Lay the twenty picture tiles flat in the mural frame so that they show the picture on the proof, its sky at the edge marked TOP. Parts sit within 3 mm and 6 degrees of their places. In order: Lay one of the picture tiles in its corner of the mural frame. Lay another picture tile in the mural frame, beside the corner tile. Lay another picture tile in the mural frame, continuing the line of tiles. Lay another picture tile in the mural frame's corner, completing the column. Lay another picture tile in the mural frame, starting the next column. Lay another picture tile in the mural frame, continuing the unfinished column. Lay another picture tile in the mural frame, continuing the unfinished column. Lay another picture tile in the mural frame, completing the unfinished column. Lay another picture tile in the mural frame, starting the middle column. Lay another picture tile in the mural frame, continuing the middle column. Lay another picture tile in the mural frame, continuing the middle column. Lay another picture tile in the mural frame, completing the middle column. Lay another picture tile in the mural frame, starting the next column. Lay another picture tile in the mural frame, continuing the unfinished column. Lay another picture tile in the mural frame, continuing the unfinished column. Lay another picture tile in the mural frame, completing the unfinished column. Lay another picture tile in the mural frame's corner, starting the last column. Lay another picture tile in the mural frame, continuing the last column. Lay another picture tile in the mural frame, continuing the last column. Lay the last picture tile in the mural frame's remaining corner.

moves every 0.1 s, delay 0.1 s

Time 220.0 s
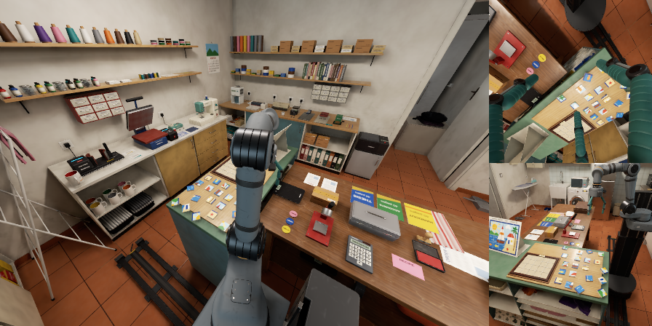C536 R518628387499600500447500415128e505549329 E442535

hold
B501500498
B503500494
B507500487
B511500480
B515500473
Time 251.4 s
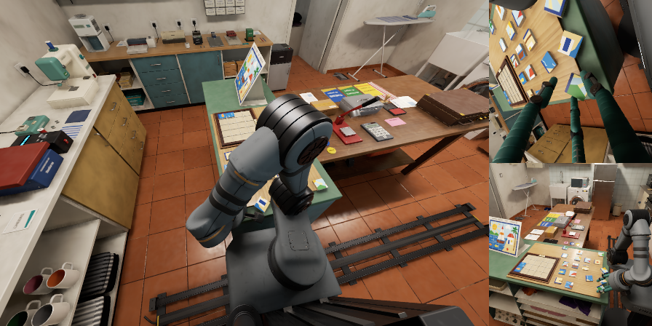C553 R496646316518583553552537423057e520543298 E490552

R498495558499492499500
R498494564500491499500
R498494566501490499500
R497495565501490499500
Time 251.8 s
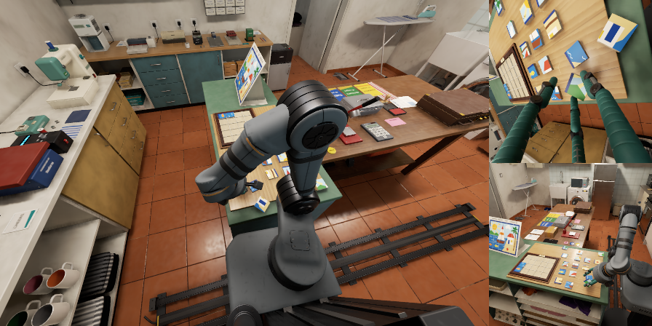C553 R494644342515584552561534429057e528542306 E490552

R497496565501490499500e507505514
R497496566501490498500e503508517
R497496566502490498500e499508520
R497497565502490499500e496506523
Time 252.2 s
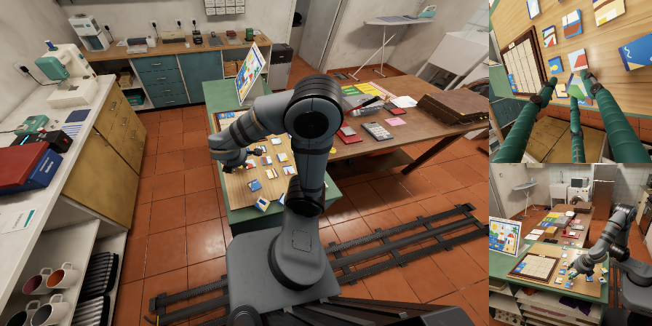C553 R493643370510584553572531438057e529544313 E490552

R496498565501490499500
R496498566501490499500
R496498566502490498500
R497498565502490498500
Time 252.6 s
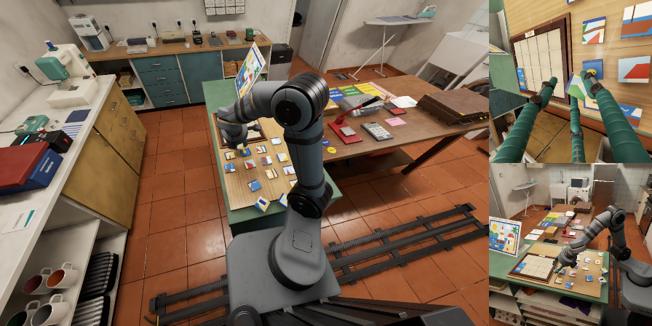C553 R492642398504584553581529448057e526549326 E490552

R496499566502490499500
R496500566502490499500
R496500566503490498500
R496500567503490498500
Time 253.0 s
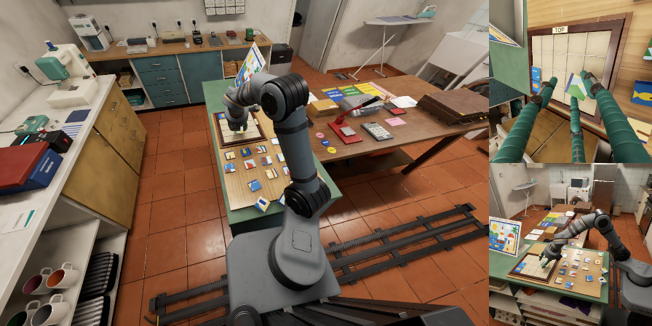C553 R490643426498584554588527461057e521557343 E490552

R496501566503491498500
R496502565503491499500
R496503559503491499500
R497504551503493499500
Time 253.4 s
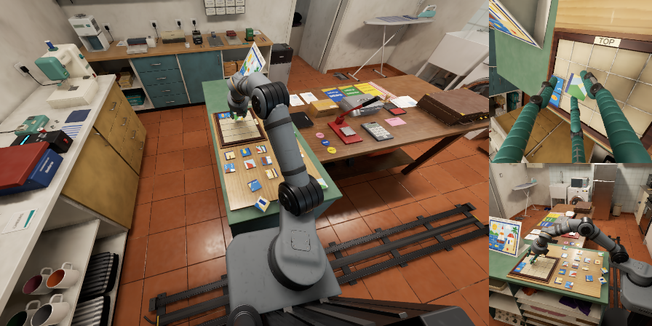C553 R488644453493584554593525474057e517574361 E490552

R497505537503495499500
R497506524
R498504512502498500500
hold
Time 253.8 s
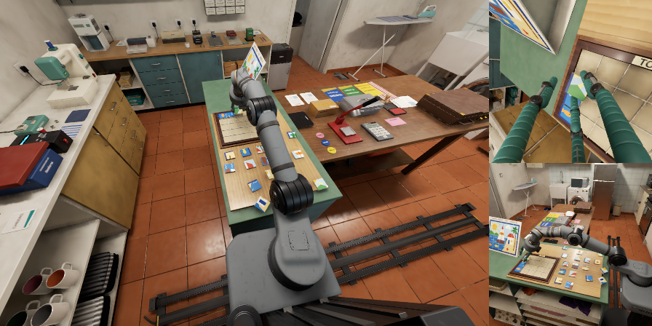C553 R488646467491583556595524480057e514587370 E490552

hold
hold
R498500500
hold
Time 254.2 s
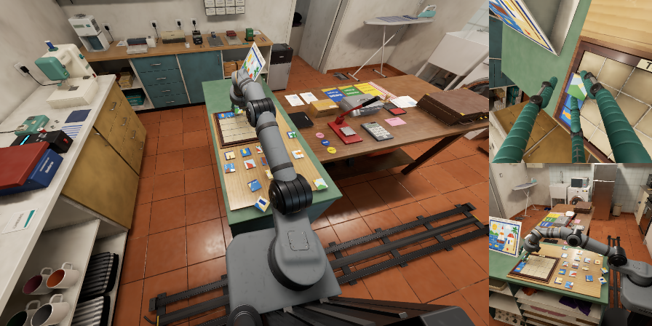C553 R488647467490582556595524481057e514587370 E490552

R499501500
R500504500
R499506501501499499500
R499506501
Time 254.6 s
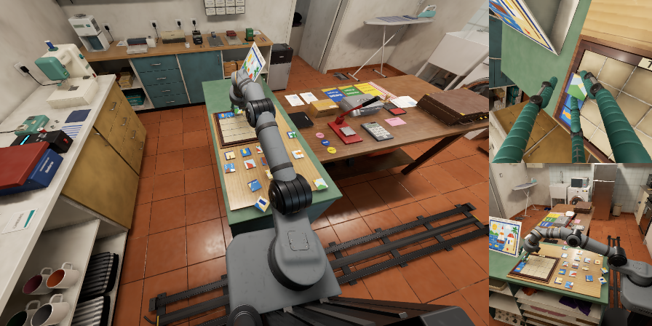C553 R487648467490582556595524482057e514587370 E490552

R500504500500500500510
R501501500500500500508
hold
hold
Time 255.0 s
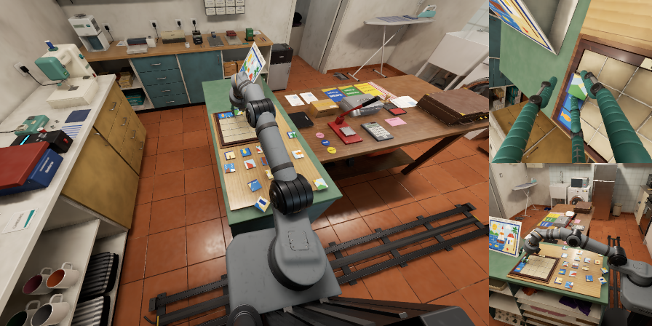C553 R487649468490582557596524482063e514587370 E490552

R500498499500500500505
R500493499
R501489497499501501500
R503490491498502502500
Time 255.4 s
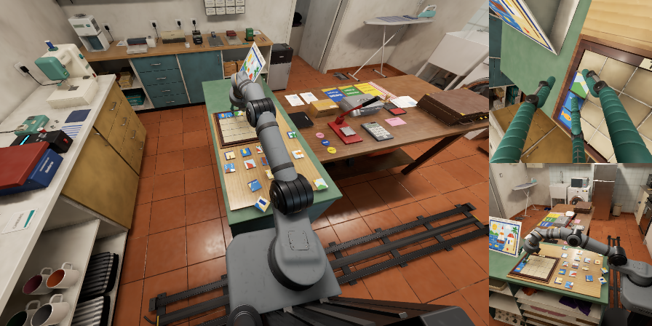C553 R487647467490582557596524482070e514586369 E490552

R507492480496505505500
R512495465493510508500
R517496453490513511500
R518498445488515512500
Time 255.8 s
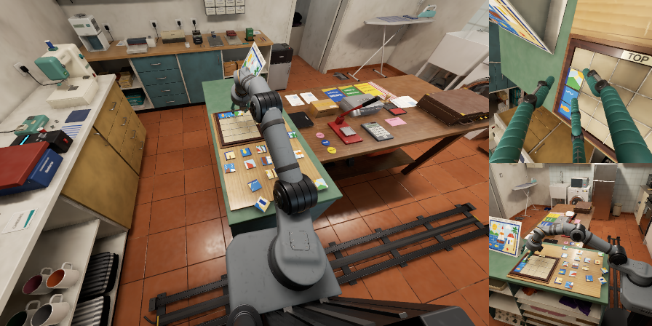C553 R491644456489585552590530470070e521572361 E490552

R520499443487516512500
R520500441486517512500
R520501442486517511500
R519501442486517510500
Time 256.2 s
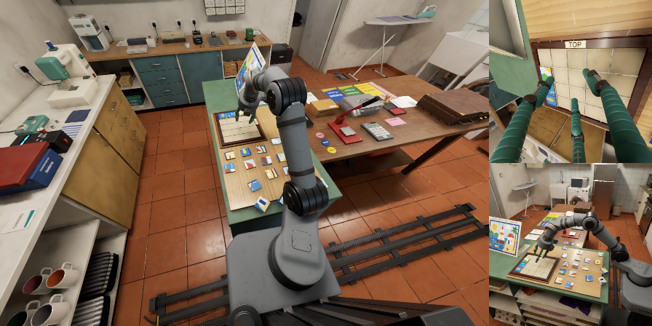C553 R500643432484590540573538444070e532557347 E490552

R519501442485518510500
R519501441485518509500
R520502442485518508500
R520502442484518508500
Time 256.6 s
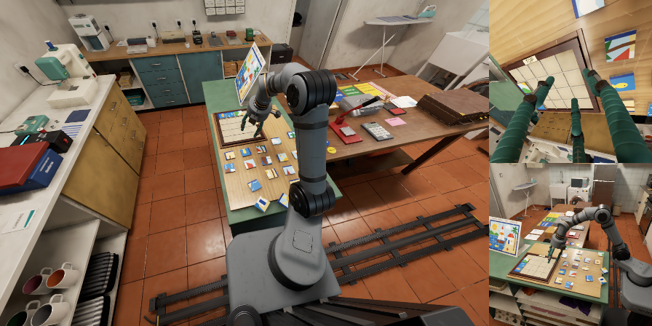C553 R508643407480594527550534420070e541549334 E490552

R520502442484518507500
R519503442484518506500
R519504442484518506500
R519504442484518505500e520494474
